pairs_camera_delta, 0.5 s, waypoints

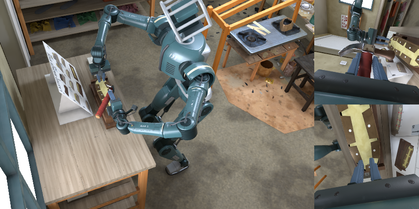R -324 -146 1846, -5 63 77, -92 28 -29, 16. L -237 -46 1614, -39 -73 57, -8 64 76, 30. Base. Camera 1476, 7 -64 -77

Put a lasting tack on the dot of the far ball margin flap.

R: position x=-3 y=-1 z=+0 rotation rx=-0.8 ry=+5.0 rz=+6.4 grip=-3 | L: position x=+0 y=-1 z=+0 rotation rx=+0.2 ry=-0.1 rz=+0.1 grip=-30 | base forward=+0 left=+0 turn_left=+0.0
